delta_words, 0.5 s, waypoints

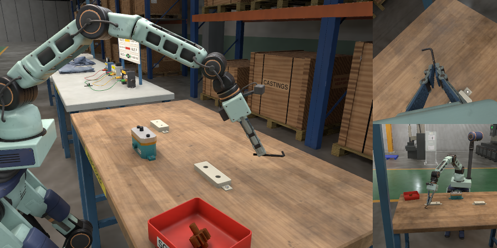R 216 343 802, 50 87 -5, -8 -1 -100, 5. Base. Camera 431, 0 31 95, 100 0 0

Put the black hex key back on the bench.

R right 40 down 51 near 38 cw 1 close 5 B500500500
